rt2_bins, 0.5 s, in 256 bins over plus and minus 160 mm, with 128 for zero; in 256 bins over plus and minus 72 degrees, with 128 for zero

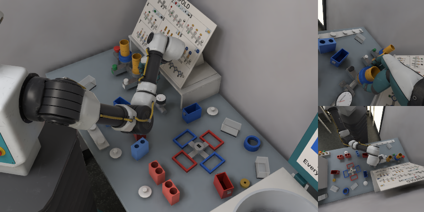R 527 -303 142, 0 0 -100, 50 86 0, 53, tips 16 13 124, 21 81 125, 4 80 126, -12 75 122, -28 76 109. Base. Camera -555 -525 1186, 66 11 -74, 17 -99 0

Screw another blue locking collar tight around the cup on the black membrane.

0 128 128 110 128 128 128 153 128 128 128 128 128 128 128 128 128 128 128 128 128 128 128 128 128 128
